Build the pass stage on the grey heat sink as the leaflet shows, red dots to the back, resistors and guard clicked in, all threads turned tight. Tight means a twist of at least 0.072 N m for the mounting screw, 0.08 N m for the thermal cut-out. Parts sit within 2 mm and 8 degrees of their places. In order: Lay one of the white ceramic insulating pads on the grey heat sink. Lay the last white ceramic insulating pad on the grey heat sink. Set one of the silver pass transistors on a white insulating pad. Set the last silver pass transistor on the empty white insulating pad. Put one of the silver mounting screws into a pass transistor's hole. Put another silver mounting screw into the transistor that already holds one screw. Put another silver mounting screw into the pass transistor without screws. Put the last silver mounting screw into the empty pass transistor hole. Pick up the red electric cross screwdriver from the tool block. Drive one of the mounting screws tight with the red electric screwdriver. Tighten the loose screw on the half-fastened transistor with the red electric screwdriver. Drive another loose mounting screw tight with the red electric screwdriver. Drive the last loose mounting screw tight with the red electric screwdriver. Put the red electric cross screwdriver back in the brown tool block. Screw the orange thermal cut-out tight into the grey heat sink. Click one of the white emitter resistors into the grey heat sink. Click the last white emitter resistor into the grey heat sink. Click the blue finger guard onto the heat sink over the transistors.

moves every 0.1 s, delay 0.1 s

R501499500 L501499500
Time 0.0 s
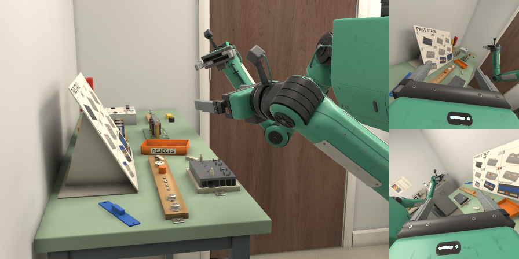C512 R516523639477508403409534524110e583594688 L513531494445507583581482555110e619582447

R501497500 L501498500
R501493500e499494500 L501493500e499494500
R502487500e500488499 L501487500e499488501
R502482500e500482499 L502481500e499482501
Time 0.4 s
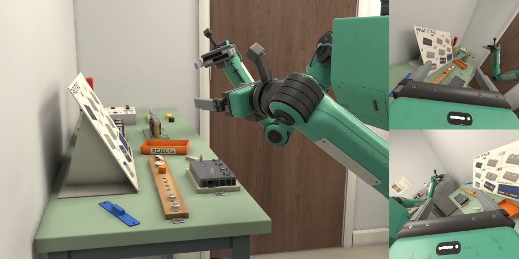C512 R516521639477508403409534524110e583593688 L512529494445507583581482555110e619581446

R502477500e499478501 L502477500e499479500
R501472500e496475502 L501472500e497476499
R501473500e496476501 L501473500e497476499
R501477500e498478500 L501477500e498478500
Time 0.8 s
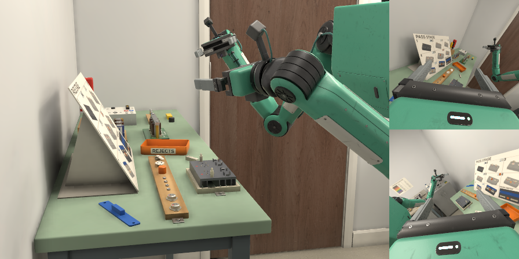C512 R516510639477508403409534524110e582584688 L513519494445506583581482555110e619572446

R501479500e500479500 L501479500e499479500
R501480500e501480499 L501480500e499480501
R501480500e500480499 L502479500e499480501
R501478500e499479500 L502478501e499479501
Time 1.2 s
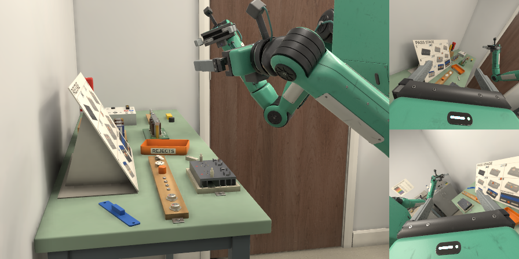C512 R516502639477508403409534524110e582574688 L513510494445507583581482555110e618563446

R502477500e499478500 L501477500e499479500
R502478500e499479500 L501478500e499479500
R501480500e500480499 L501480500e499480501
R501480500e500480499 L501480500e499480501
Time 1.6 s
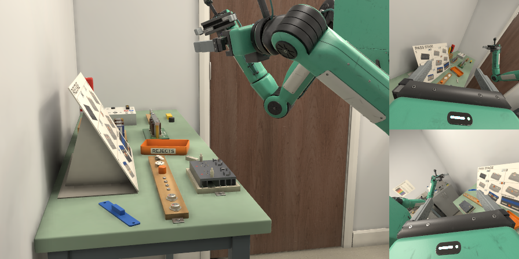C512 R516493639477508403409534524110e582565689 L513501494445507583581482555110e618554446

R501479500e499479499 L501479500e499479501
R502477500e499478500 L502477500e499479500
R502478500e500479500 L502478500e499479501
R502480500e500480499 L502480500e499480501
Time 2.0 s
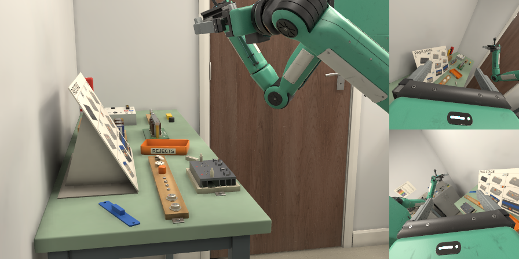C512 R516483639477508403409534524110e582554688 L513491494445507583581482555110e619543446

R501484500e502482497 L501484500e500482502
R501488500e502486497 L501488500e501486502
hold
hold
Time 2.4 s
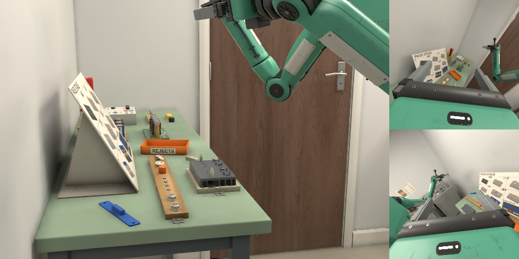C512 R516478639477508403409534524110e583549687 L513486494445507583581482555110e619537447

hold
hold
hold
hold
B503494505
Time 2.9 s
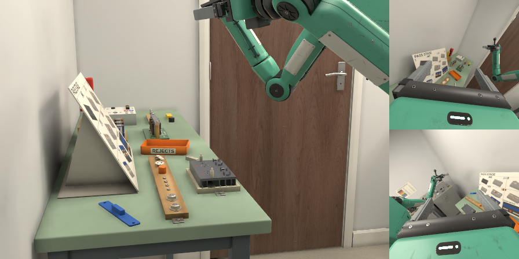C512 R516478639477508403409534524110e583549688 L513486494445507583581482555110e619537447

B509482515
B517469526
B523458534
B528451540
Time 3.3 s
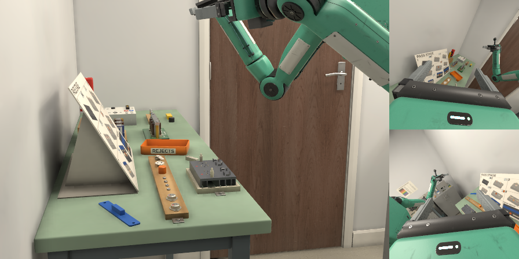C512 R510477638481508402408534520110e574549690 L512486492441506581579482559110e620537451

B529448543
B529450542
B526455538
B521463531
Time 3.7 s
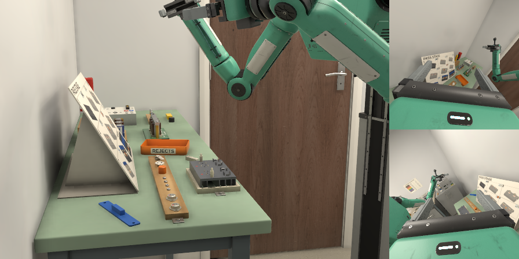C512 R485478640494508400407535509110e544549698 L505486496432507573571482568110e618537466

B513474521
B506488510
hold
hold
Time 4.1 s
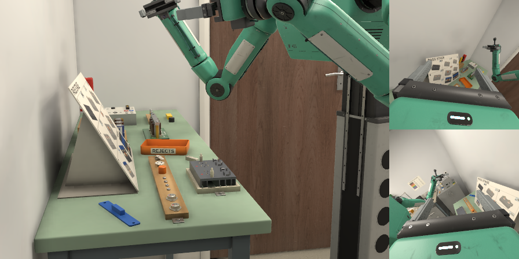C512 R472478638500507400406535502110e527549700 L502486496427507568567482572110e618537474

hold
hold
hold
hold
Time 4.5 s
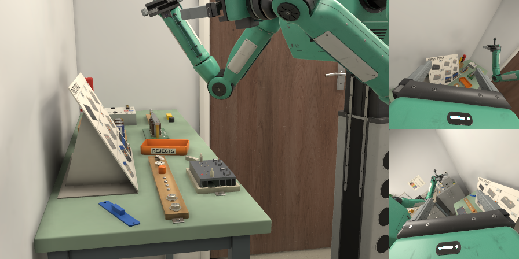C512 R474478637500508400406534503110e527549700 L503486495427506568567482572110e618537474

hold
R503498500
hold
R501500500500500500460
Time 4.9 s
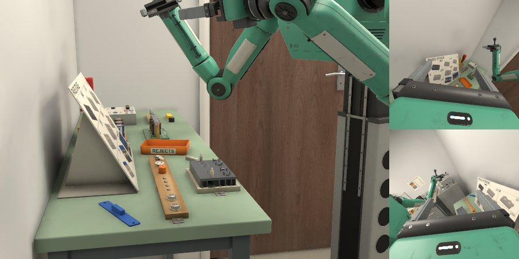C512 R473478638500508400406534503110e527549700 L503486495427507569567482572110e617537474

R501506496501500500460
R502515491501500501460
R502527484504500503460
R502539477507499504500
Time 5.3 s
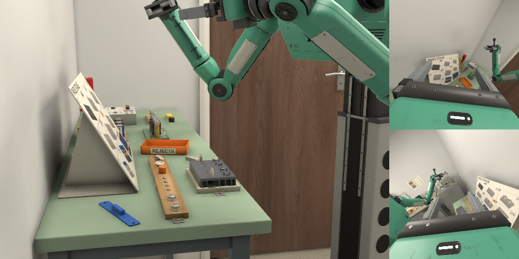C512 R473481636500509400406534503060e529550699 L503486495427507569567482572110e617537474

R503546474510499504500
R503548473510499505500e515510493
R502548473510499506500e513510492
R502548473511499505500e512508494
